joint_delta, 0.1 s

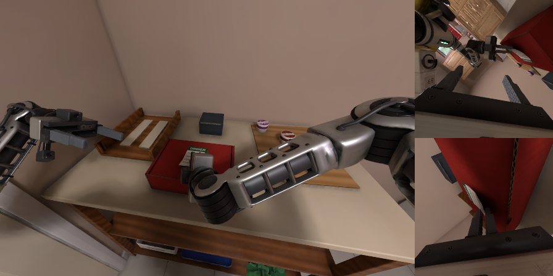R joints 93 5 -111 120 -158 76 32, 401 111 104, 73 43 -53, -59 0 -81, 8. L joints 8 57 16 95 -38 102 -37, 339 309 232, -8 -98 -15, 88 0 -48, 90. Torso joints 412. Base. Head 10 38. Camera 125 15 438, 78 14 -61, 17 -98 0

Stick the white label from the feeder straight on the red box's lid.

R509497516523522522500501 L499500501500500500500501 B500500500
